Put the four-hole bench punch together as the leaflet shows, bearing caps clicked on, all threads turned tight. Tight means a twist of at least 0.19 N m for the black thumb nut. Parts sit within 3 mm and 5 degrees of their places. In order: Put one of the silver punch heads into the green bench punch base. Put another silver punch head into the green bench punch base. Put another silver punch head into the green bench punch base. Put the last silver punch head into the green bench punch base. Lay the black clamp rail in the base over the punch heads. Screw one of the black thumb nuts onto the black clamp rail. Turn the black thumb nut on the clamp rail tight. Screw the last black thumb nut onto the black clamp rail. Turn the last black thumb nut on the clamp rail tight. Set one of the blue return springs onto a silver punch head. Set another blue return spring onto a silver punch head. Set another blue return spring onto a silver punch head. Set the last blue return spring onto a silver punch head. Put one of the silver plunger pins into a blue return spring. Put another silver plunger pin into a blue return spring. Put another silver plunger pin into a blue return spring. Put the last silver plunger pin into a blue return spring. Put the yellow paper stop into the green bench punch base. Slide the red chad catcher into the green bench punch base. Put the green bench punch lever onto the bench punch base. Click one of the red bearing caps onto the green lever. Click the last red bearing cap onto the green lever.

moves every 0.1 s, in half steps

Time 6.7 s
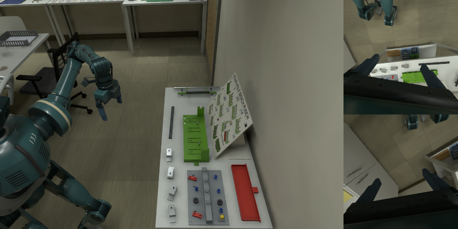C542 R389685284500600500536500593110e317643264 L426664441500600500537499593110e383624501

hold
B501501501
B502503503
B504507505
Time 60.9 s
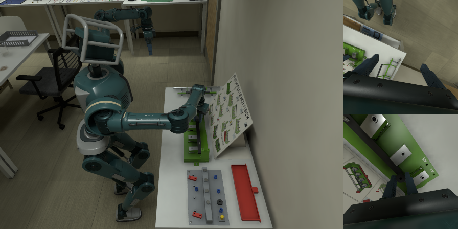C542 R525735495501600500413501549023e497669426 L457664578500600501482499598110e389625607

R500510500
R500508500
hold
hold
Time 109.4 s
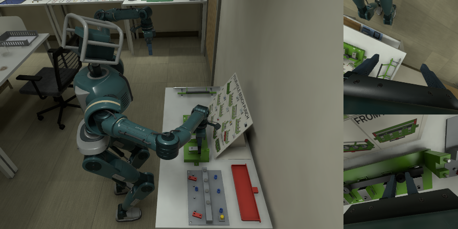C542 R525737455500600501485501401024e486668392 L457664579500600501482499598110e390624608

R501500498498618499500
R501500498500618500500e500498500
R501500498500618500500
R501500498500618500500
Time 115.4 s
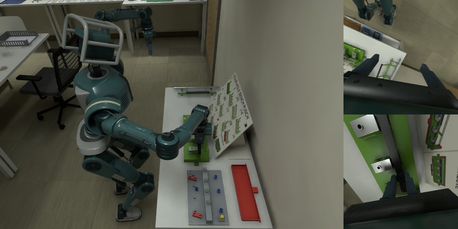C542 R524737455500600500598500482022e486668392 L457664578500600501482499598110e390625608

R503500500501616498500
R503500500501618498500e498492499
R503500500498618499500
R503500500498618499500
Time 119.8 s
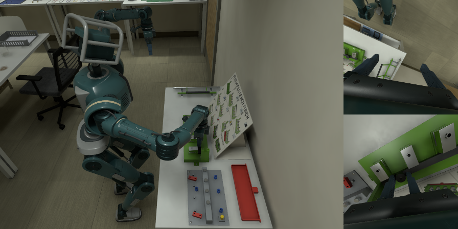C542 R525737455500600500515500599030e486669392 L457664578500600501482499598110e390625608

R500500500499384502500e502494504
R500500500500384500500
R500500500500382500500
R500500500500408500482
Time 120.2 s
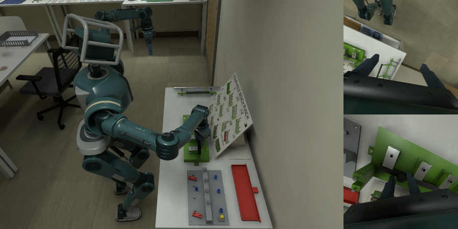C542 R525737455501600500435501576030e486668392 L457664578500600501482499598110e390625608

R500500500500456500500
hold
hold
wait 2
R501500498500526500500
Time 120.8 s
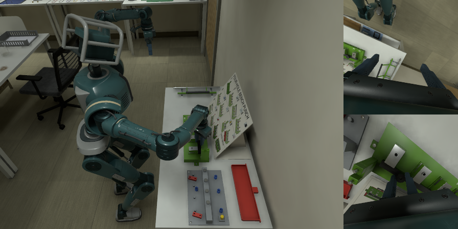C542 R524737456501600500427501569023e486668392 L457664579500600501482499598110e390625608

R501500498500574500500
R501500498500606500500e500496500
R501500498500616500500
R501500498500618500500
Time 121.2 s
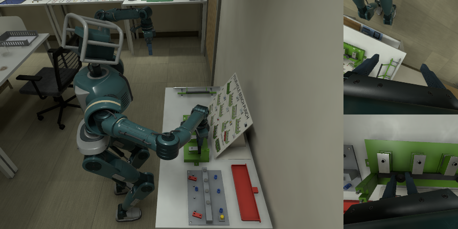C542 R525737455501600500486500599023e486668392 L457664579500600501482499598110e390625608

R501500498500620500500
R501500498500620500500e500496500 Le500502500
R501500498498620499500
R501500498498618499500
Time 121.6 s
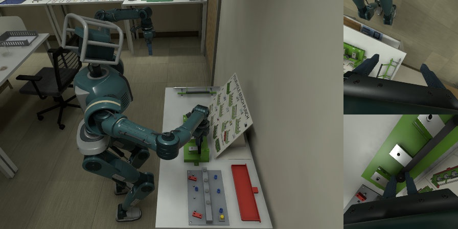C542 R524737455500600500569500573023e486668392 L457664579500600501482499598110e390625608

R501500498498618499500
R501500498500618497500e500498500
R501500498500618497500
R501500498500616500500
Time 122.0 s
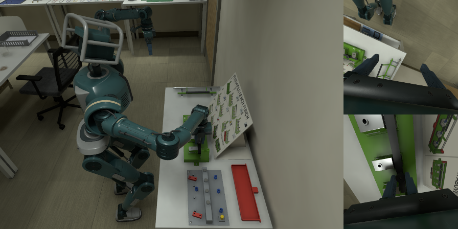C542 R524737455500600500600500493023e486668392 L457664579500600501482499598110e390625608

R501500498500618500500e500496500 Le500502500
R501500498498618499500
R501500498498618499500
R501500498500618497500
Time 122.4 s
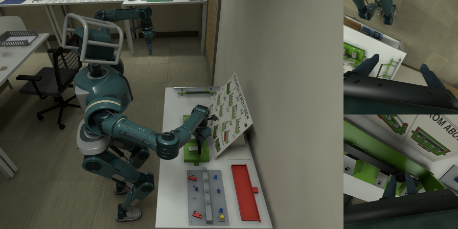C542 R524737455500600500558500418023e486668392 L457664579500600501482499598110e390625608

R501500498500618497500e498494499
R501500498498618499500 Le497496495
R501500498498616499500
R501500498498616499500
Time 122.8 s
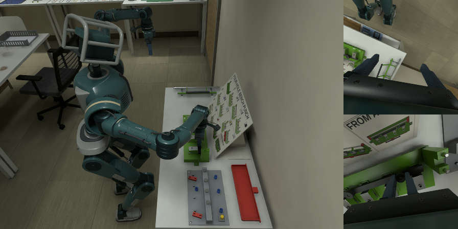C542 R524737456500600500474500404023e486668392 L457664578500600501482499598110e389624607

R503500497498618499500
R503500497500618500500
R503500497500618500500
R501500498498616499500e500496500
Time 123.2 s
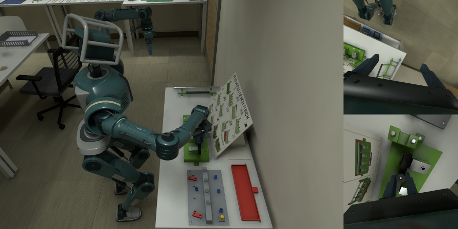C542 R524738456500600500409500460023e486668392 L457664579500600501482499598110e389624607

R501500498498616499500
R501500498500590500500
R503500500500546500500
hold
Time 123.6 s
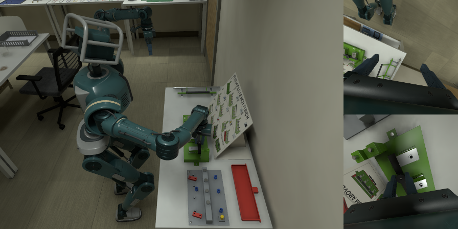C542 R524738455500600500402500521022e486668392 L457664579500600501482499598110e389624607

hold
R500500500500500500500
hold
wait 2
R500500500500498500510
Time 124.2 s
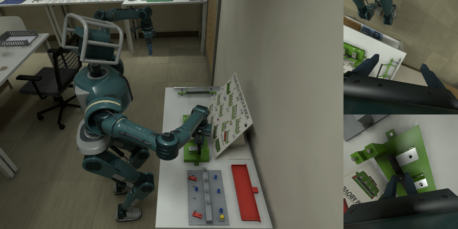C542 R524738455501600500403501523022e486668392 L457664578500600501482499598110e389624607

R500500500500500500508
hold
hold
R500500500500496500500
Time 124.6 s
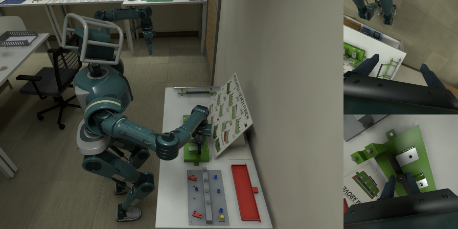C542 R524738455501600500403501523030e486668392 L457664578500600501482499598110e389624607

R502500501500458500500
R503500503500412500500
R502500501500388500500
R500500500499382502500
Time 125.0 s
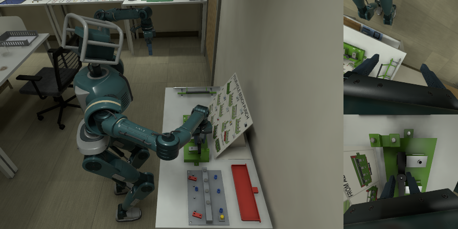C542 R525738456501600500405501469030e486669392 L457664579500600501482499598110e389624607

R500500500499382502500e502496504
R500500500500382500500
R500500500502382501500
R500500500502382501500
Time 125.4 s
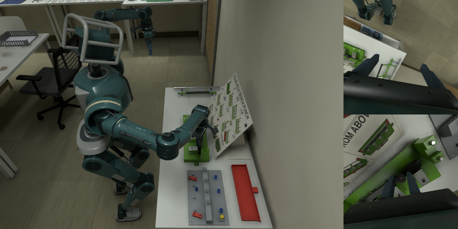C542 R525738455500600500464500407030e486669392 L457664578500600501482499598110e389624607

R500500500500384500500
R500500500500384500500e498496499
R500500500500384500500
R502500501500382500500
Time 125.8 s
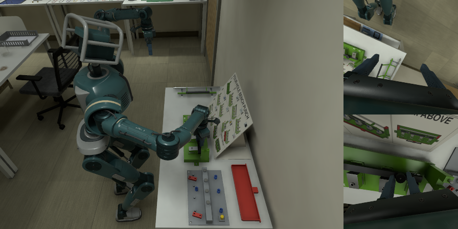C542 R525737455500600500549500413030e486669392 L457664578500600501482499598110e389624607

R500500500500382500500
R500500500502384501500e498498499
R500500500502382501500
R500500500500382500500
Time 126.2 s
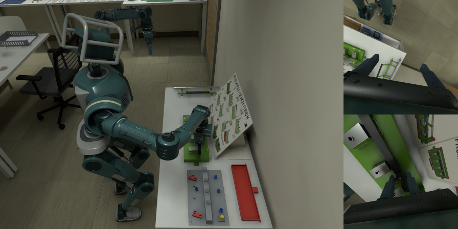C542 R525738456500600500599500483030e486669392 L457664578500600501482499598110e389624608

R500500500500382500500
R500500500500382500500e497496500
R500500500500384500500
R500500500500384500500
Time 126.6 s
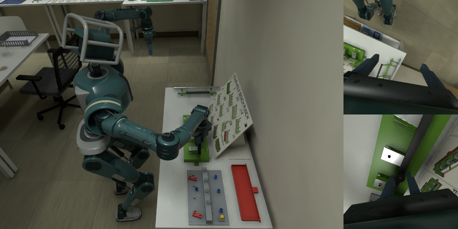C542 R525738456501600500575500566030e486669392 L457664578500600501482499598110e389624607

R500500500500384500500
R500500500500382500500
R500500500499382502500e500494503
R500500500499382502500
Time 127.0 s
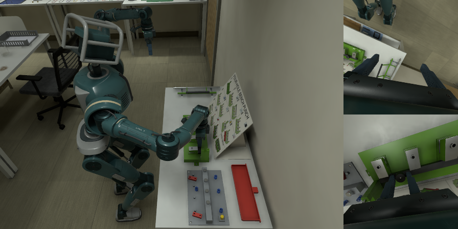C542 R525738455500600500497500600030e486669392 L457664578500600501482499598110e389624607

R500498500500384500500
R500500500500386500482
R500500500500422500500
R500500500500470500500
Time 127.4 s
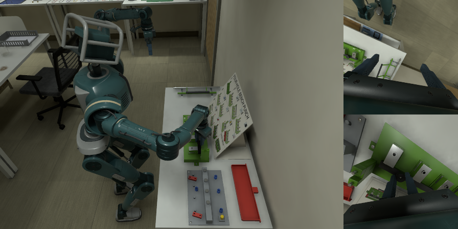C542 R525737456500600500429500570023e486669392 L457664579500600501482499598110e389624608

R501500498500494500500
R501500498500504500500
R501500498500540500500
R501500498500586500500e502498501
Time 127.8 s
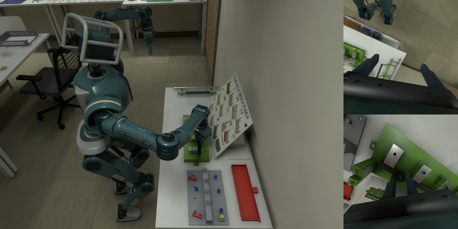C542 R525737456500600500435500576023e486669392 L457664579500600501482499598110e389624608

R501500498500612500500
R501500498500618500500
R500500500500616500500e500496500 Le500502500
R500500500500616500500
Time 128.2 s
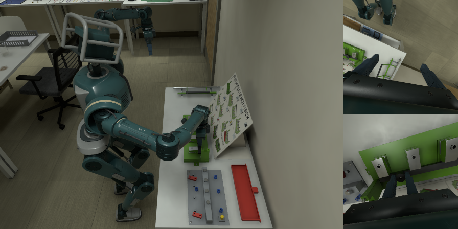C542 R525737455500600500516500599023e486669392 L457664578500600501482499598110e389624608

R500500500500616500500
R500500500500618500500
R502500501498618499500e502498501
R502500501498618499500
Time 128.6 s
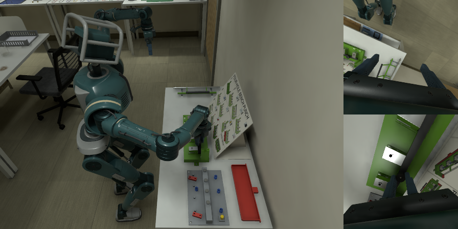C542 R525738455500600500586500550023e486669392 L457664578500600501482499598110e389624608

R502500501500616500500
R503500503500616500500e502496501 Le500502500
R503500503501618498500
R503500503500618497500
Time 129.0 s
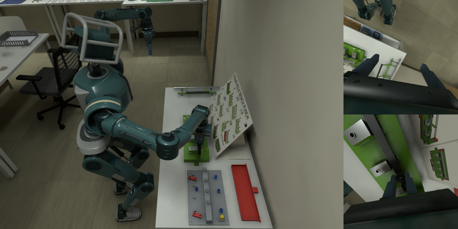C542 R524738455500600500594500466022e486669392 L457664579500600501482499598110e389624608

R504500501500618497500
R504500501500616497500e502496501 Le500502500
R504500501498594499500
R500500500500454500500
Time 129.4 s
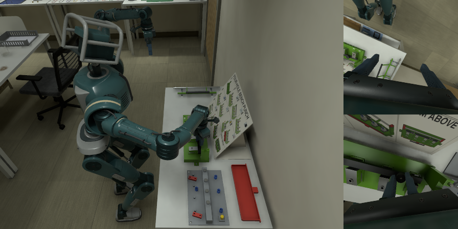C542 R525738456500600500542500409024e486668392 L457664579500600501482499598110e389624608

hold
hold
hold
hold
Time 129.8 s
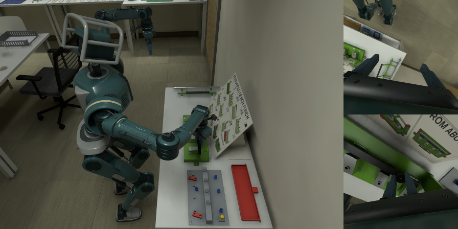C542 R525738456500600500569500428022e486669392 L457664579500600501482499598110e390624608

R497500497499522502500
R497500497499546502500
R498500499499558502500
R498500499500556500500
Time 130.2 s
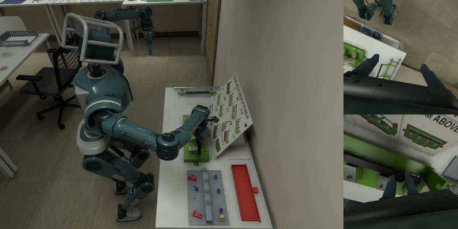C542 R524738455500600500548500413024e486669392 L457664578500600501482499598110e390624608

R501500498500534500500
R501500498500514500500
hold
hold
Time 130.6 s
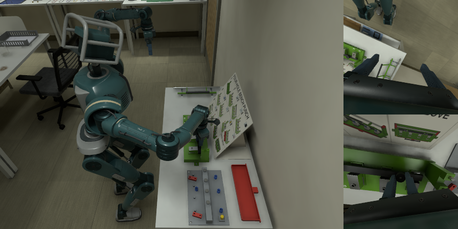C542 R524738455499600500535500406024e486669392 L457664579500600501482499598110e390624608

R501500498500502500510
R501500498500502500507
hold
hold
R500498500
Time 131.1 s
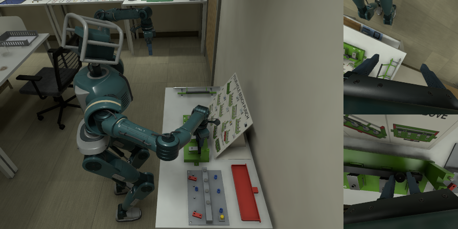C542 R524738455499600500534500406031e486669392 L457664578500600501482499598110e390624608

R500482500
R501462498
R506440481500498500500
R513426458500496500500
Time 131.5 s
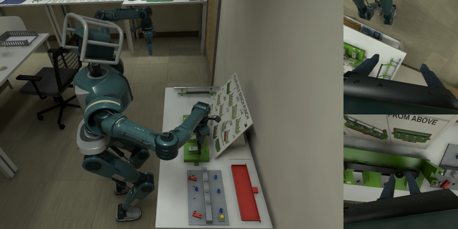C542 R525730454500600500534500406031e485666390 L457664579500600501482499598110e390624608

R521430433500494500500
R526452419500492500500
R531476407500492500500
R533498399498492499500
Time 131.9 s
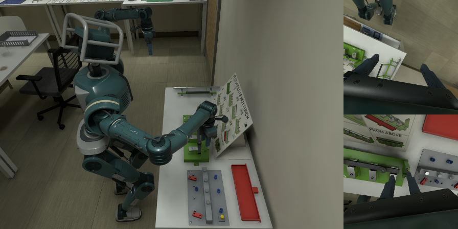C542 R530719437500600500539500408031e478663382 L457664579500600501482499598110e390624608

R533524402498490499500e473504471
R531546407498492499500
R527560415500492500500
R525564423500494500500
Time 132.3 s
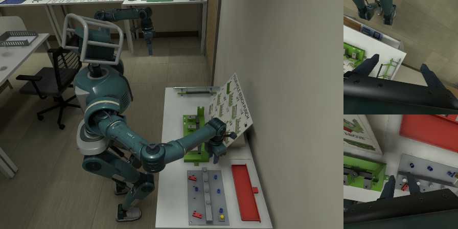C542 R537727416500600500545500411031e473666376 L457664579500600501482499598110e389625608

R518556444498496499500
R509540468
R505524488
R503512497
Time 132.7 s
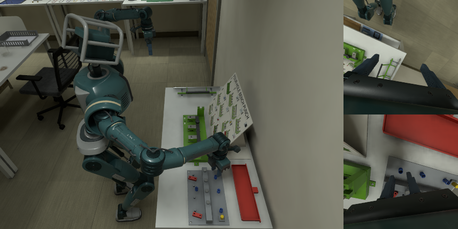C542 R540737408501600500547500412031e473669376 L457664578500600501482499598110e389625608

hold
hold
hold
R499518502503498500500
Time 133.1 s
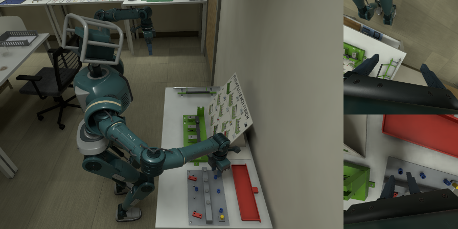C542 R540737408501600500547499412031e473670376 L457664579500600501482499598110e389625608

R499536502503496500500
R500540500
R500530500
R500520500
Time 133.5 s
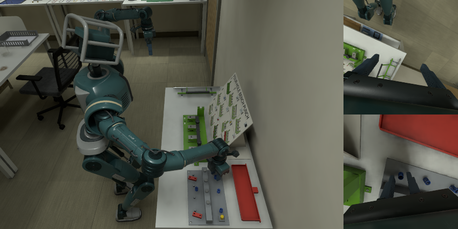C542 R540745408501600501548500413031e473672376 L457664579500600501482499598110e389625608

R500510500
R500504500
hold
R500500500500500500478
hold
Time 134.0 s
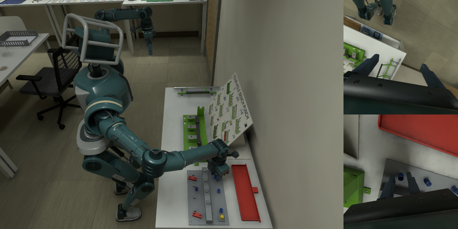C542 R540746408501600501548500413031e473673377 L457664578500600501482499598110e389625608

hold
hold
hold
hold
R500492500
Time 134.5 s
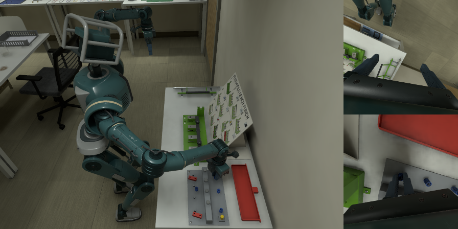C542 R540746408501600501548500413014e473673377 L457664578500600501482499598110e389625608

R500478500500500500490
R497458513
R490440536501500498500
R485430556503500497500
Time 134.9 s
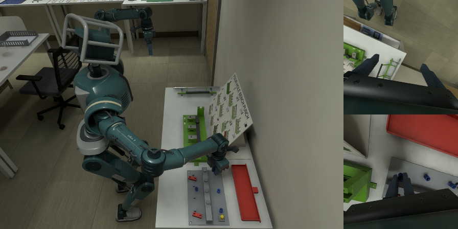C542 R539737412502600501549500413013e473670376 L457664578500600501482499598110e390625608

R482428566504500495500
R481430573504500495500e509474508
R479434578502500494500e512470513
R477452584502500494500
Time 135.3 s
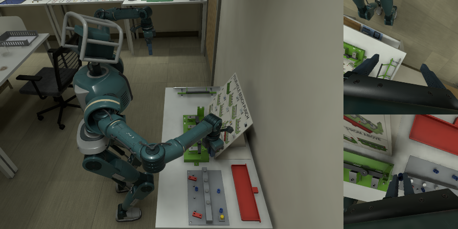C542 R535722427506600503549500413013e474664377 L457664578500600501482499598110e390624608

R475480592504500495500
R475498598505500494500
R474510599504500493500
R474512599504500493500
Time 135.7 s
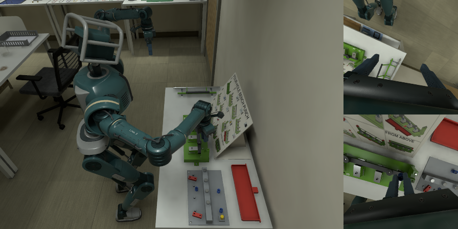C542 R529720448511599506548500412013e480664383 L457664578500600501482499598110e390624608

R474514599505500494500
R474514599507500492500e534496552
R475514598505500491500
R474512599504500493500
